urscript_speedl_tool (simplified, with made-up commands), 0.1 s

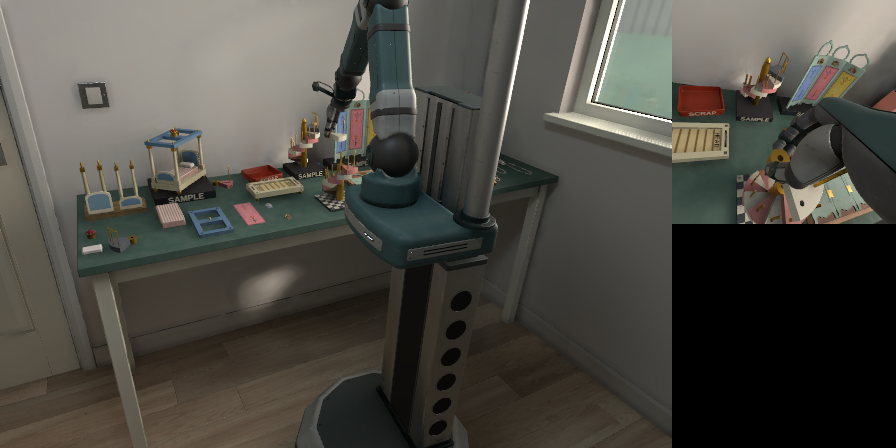R -16 415 1529, -30 96 1, 15 3 99, 17, tips 15 30 124, 21 61 125, 4 63 125. Base. Camera 1479, 1 45 89, 100 -3 0

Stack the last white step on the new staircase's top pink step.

speedl(in_tool([0.000, 0.000, 0.000, 0.00, 0.00, 0.00]), a=5)
rq_move(251)
set_thumb([0.000, 0.000, 0.000])
set_index([0.000, 0.000, 0.000])
set_middle([0.000, 0.000, 0.000])
set_base([-0.255, -0.005, 0.43])
